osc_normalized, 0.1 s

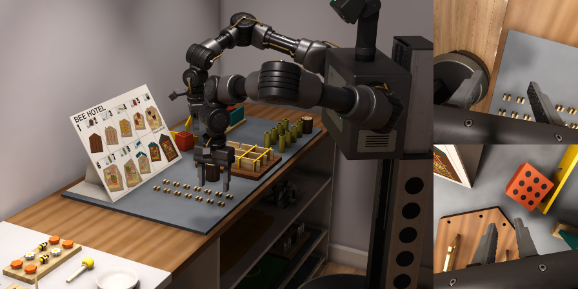R 569 -308 850, 0 0 -100, 5 -100 0, 26. L 540 241 884, 0 0 -100, 86 -52 0, 68. Base. Camera 658 1949 1681, -7 -93 -36, -100 7 0

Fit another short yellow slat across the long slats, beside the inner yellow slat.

[0.047, -0.080, 0.002, 0.005, 0.001, -0.107, 0.53, 0.000, 0.000, 0.000, 0.000, 0.000, 0.000, -0.24, 0.000, 0.000, 0.000]
